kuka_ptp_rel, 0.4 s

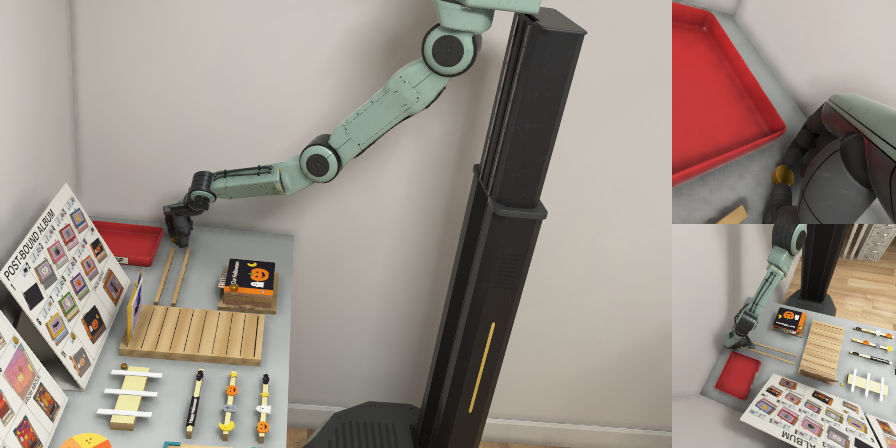R joints 19 32 37 -36 -45 62, 685 -287 -2, 1 -2 -100, 49 -87 3, 9, tips 22 36 129, 24 74 131, 8 53 89, -14 49 80. Torso joints 735. Base. Camera 451 1596 1071, -10 -88 -46, -99 5 12

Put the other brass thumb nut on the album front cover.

PTP_REL {A1 0.01, A2 0.60, A3 -1.63, A4 -0.59, A5 0.82, A6 0.82}
GRIP(0.0)
SET_thumb({thumb_x 0.8, thumb_y 2.9, thumb_z -2.3})
SET_index({index_x 0.9, index_y -1.9, index_z -1.5})
SET_middle({middle_x 0.3, middle_y -0.2, middle_z -3.9})
SET_ring({ring_x 0.0, ring_y 0.2, ring_z -3.5})
